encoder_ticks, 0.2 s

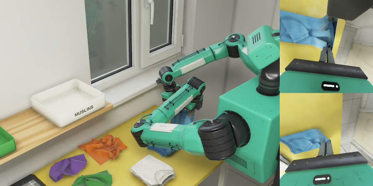R joints 100 22 -118 85 103 -82 -127, 613 -146 922, -15 -21 -97, 11 -98 19, 4. L joints 64 1 -76 96 53 -95 92, 509 -157 922, 20 -17 -97, 9 -98 19, 4. Torso joints 650. Base. Camera -442 1051 1907, 65 -58 -49, -67 -75 0
3186,2297,705,3018,3221,1117,604,4,2774,2062,1189,3139,2654,972,3099,4,650,0,0,2048

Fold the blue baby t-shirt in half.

3192,2263,714,3008,3227,1093,629,4,2768,2104,1206,3194,2656,972,3103,4,650,0,0,2048
